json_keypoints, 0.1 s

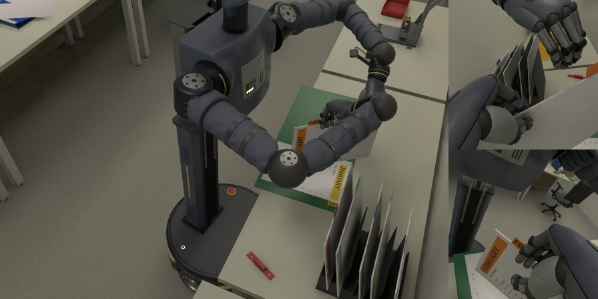R 371 32 1086, -19 -5 -98, -86 50 14, 17, tips 15 31 124, 21 63 126, 4 63 125, -13 63 122, -27 65 109. L 415 163 1049, -18 -40 -90, -60 77 -22, 0, tips 17 -43 123, 21 -57 126, 4 -54 125, -12 -51 121, -27 -50 109. Base. Camera 650 -904 1990, -39 56 -73, 82 58 0
{"right": {"points": [393.1, 38.0, 1204.1, 386.6, 22.7, 1083.9, 355.1, 40.9, 1088.9], "thumb": [14.9, 31.0, 124.1], "index": [21.0, 62.6, 125.5], "middle": [4.1, 62.9, 125.4], "ring": [-12.5, 63.4, 121.7], "little": [-27.1, 65.2, 108.8]}, "left": {"points": [437.2, 210.8, 1157.1, 409.1, 170.6, 1047.2, 421.0, 155.1, 1051.6], "thumb": [16.5, -43.5, 122.9], "index": [20.9, -56.9, 126.4], "middle": [4.3, -54.1, 124.8], "ring": [-12.2, -51.2, 120.8], "little": [-27.3, -50.1, 108.9]}, "base": [0.0, 0.0, 0.000]}

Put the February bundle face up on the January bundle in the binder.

{"right": {"points": [392.2, 85.2, 1214.7, 378.0, 65.7, 1095.7, 349.0, 87.6, 1101.2], "thumb": [14.8, 31.2, 124.2], "index": [21.0, 62.4, 125.6], "middle": [4.3, 63.1, 125.5], "little": [-27.2, 65.4, 108.8]}, "left": {"points": [437.2, 210.8, 1158.0, 408.9, 170.5, 1048.2, 420.9, 155.0, 1052.6], "thumb": [16.4, -72.3, 107.3], "index": [19.2, -31.2, 113.5], "middle": [4.9, -45.4, 120.5], "ring": [-12.0, -48.7, 119.6], "little": [-27.4, -50.7, 108.2]}}
